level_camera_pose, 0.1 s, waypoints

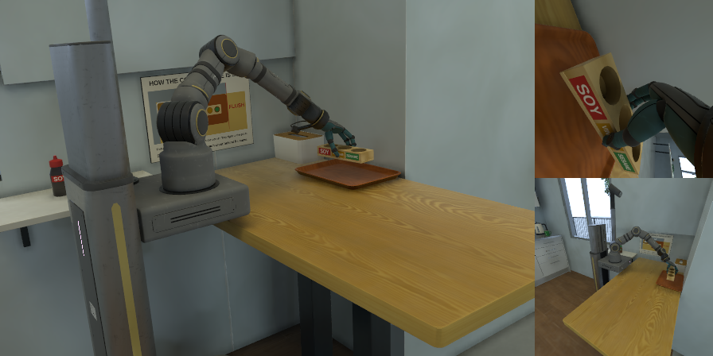R 221 379 1658, 35 90 -28, 75 -9 65, 52, tips 12 5 105, 17 70 106, 3 70 105. Base. Camera 414, -2 26 96, 100 6 0
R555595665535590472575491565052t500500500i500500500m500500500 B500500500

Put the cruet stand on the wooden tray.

R556599665533589470580491559038t501528496i500481497m500491499
